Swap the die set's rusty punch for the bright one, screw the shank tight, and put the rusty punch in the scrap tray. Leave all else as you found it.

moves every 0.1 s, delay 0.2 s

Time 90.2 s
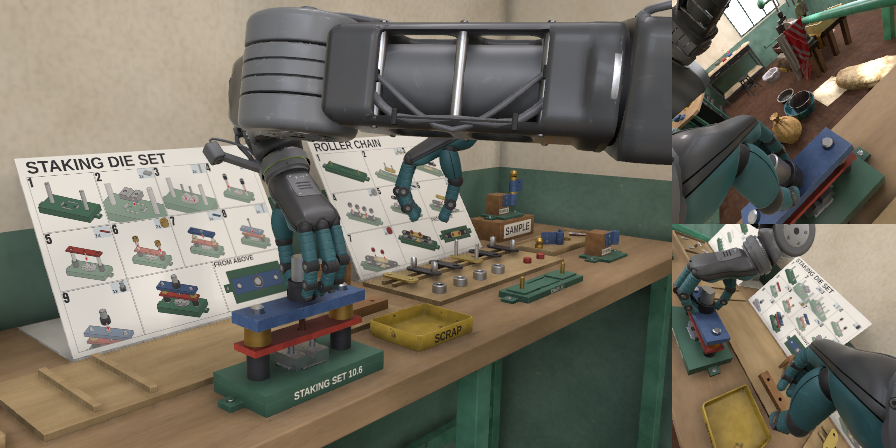C510 R532542506500600500404500526028t515525624i521568625m504568626r488569622e641514523 L486558460501600500447501585030t517474623i521429625m504429624r488429622e490497399

L501500498499443501500t501480494i499513497m500505499r500504500e492503470
L501500498499437500500i499513497m500504499
L501500499500435500500t503479494e493500447
L502500499500435500500
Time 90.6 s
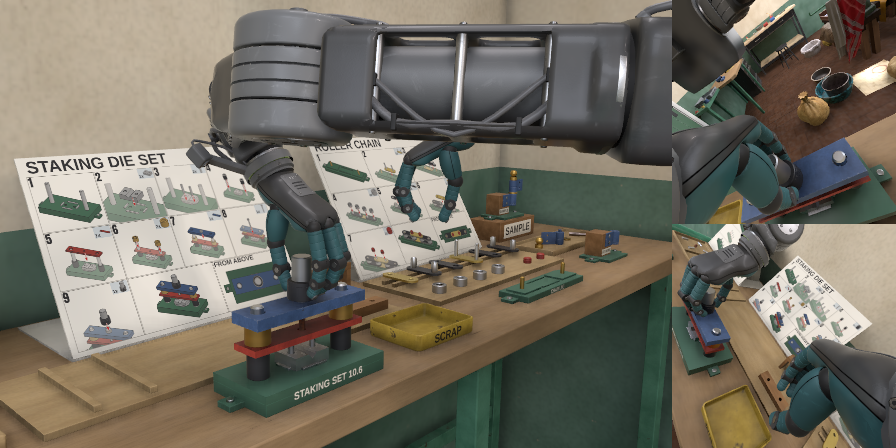C510 R532542506500600500404500526028t515525624i521568625m504568626r488569622e641514523 L485558460500600500413500550028t515474624i521430625m504431624r488433622e488498392

L502500499500435500500
L502500499500437500500e504499439
L502500500500441500500
L502500500501445499500
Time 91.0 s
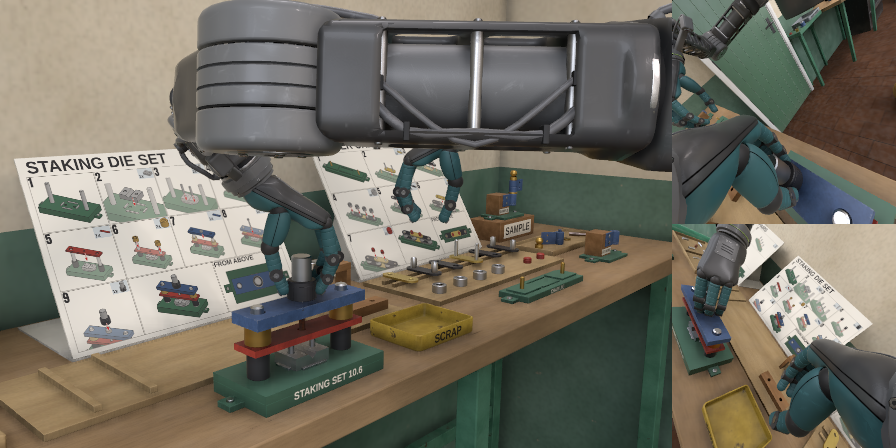C510 R532542506500600500404500526028t515525624i521568625m504568626r488569622e641514523 L485558459499600500407499463028t515474624i521430625m504431624r488434622e485499370

L502500500501451499500
L502500500501457500500e508496473
L502500501501460500500
L502500501501461500500
